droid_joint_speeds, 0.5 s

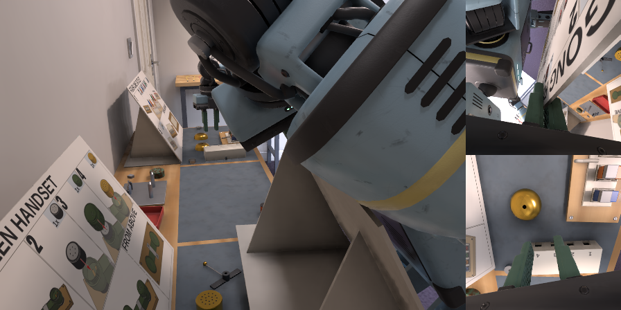R joints 135 91 -92 95 -89 101 -100, 400 -594 92, 1 0 -100, -97 -25 -1, 29. L joints 140 70 -71 94 157 -114 158, 351 328 336, -39 -65 -65, 88 -3 -48, 3. Torso joints 350. Base. Camera 470 710 460, -10 -93 -34, -99 12 -3

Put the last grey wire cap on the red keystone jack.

[0.11, -0.60, -0.25, 0.02, 0.16, -0.17, 0.01, 0.74, 0.00, 0.00, 0.00, 0.00, 0.00, 0.00, 0.00, 1.00, 0.000, 0.000, 0.000, 0.000]
